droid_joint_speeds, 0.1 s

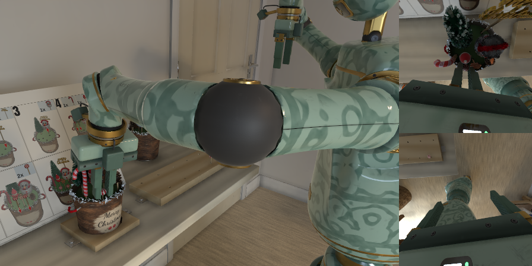R joints 131 56 -70 132 -98 140 -137, 278 -222 1171, 0 0 -100, -17 -99 0, 110. L joints 109 53 -103 91 119 -88 27, 570 308 956, 17 -8 -98, -58 -81 -3, 13. Torso joints 279. Camera 240 799 1289, 25 -91 -34, -96 -29 5

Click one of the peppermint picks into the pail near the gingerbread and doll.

[0.00, 0.00, 0.00, 0.00, 0.00, 0.00, 0.00, 0.00, 0.00, 0.00, 0.00, 0.01, -0.01, 0.00, 0.01, 0.79, -0.001]
